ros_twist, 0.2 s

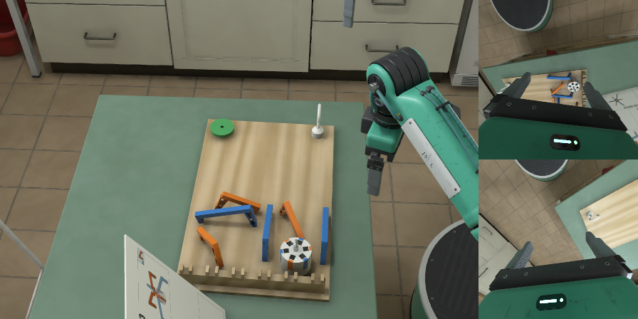R 548 61 1118, 0 0 -100, 0 100 0, 110. L 356 480 1109, 0 -6 -100, 0 100 -6, 110. Camera 193 1358 2032, 31 -62 -72, -90 -42 -3

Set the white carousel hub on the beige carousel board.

right_twist: {linear: {x: 0.000, y: 0.000, z: 0.000}, angular: {x: 0.00, y: 0.00, z: 0.00}}
right_gripper: {position: 0.110}
left_twist: {linear: {x: 0.032, y: 0.009, z: -0.021}, angular: {x: -0.06, y: -0.01, z: 0.00}}
left_gripper: {position: 0.110}
